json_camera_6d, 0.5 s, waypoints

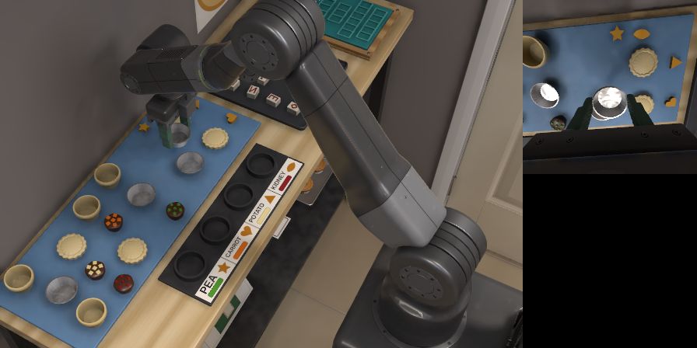R -172 -86 1511, 0 61 80, 49 -69 53, 55. Base. Camera 1226, 0 -61 -79
{"arm": {"position": [-0.172, -0.086, 1.511], "rotation": [-0.874, -0.387, 0.293, 0.485, -0.695, 0.531], "gripper": 0.055}, "base": [0.000, 0.000, 0.000]}

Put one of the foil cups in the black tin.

{"arm": {"position": [-0.036, -0.069, 1.499], "rotation": [-0.875, -0.386, 0.294, 0.485, -0.695, 0.531], "gripper": 0.053}, "base": [0.000, 0.000, 0.000]}
